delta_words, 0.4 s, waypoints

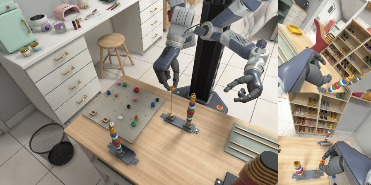R 75 449 468, 20 93 -32, -85 0 -52, 5, tips 16 33 125, 16 60 126, 7 44 67, -10 41 60, -21 41 54. L 287 478 433, -93 18 -32, -32 0 95, 21, tips 16 -21 125, 15 -72 125, 7 -44 74, -10 -40 66, -22 -39 60. Base. Camera 652, -7 71 70, 100 9 0

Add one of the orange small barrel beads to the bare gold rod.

R right 1 down 12 away 1 close 5t501505498i501494498m500500500r500500500l500500499 L right 0 tipaway 0 open 1t500501500i500500500m500500500r500500500l500500500 B500500500
